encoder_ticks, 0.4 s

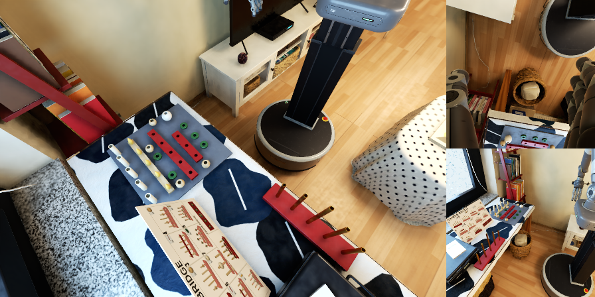R joints 67 30 -23 118 8 42 157, 90 -471 295, 0 0 -100, 0 100 0, 152, tips 0 -92 176, 30 90 178, 0 90 178, -30 90 178. Torso joints 924. Base. Camera 1071 102 831, -39 -31 -87, -56 83 -4
2810,2390,1789,3385,2144,2523,3829,152,0,-92,176,30,90,178,0,90,178,-30,90,178,924,0,0,2048

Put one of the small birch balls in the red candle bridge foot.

2805,2391,1788,3385,2143,2522,3835,152,0,-92,176,30,90,178,0,90,178,-30,90,178,924,9,0,2048
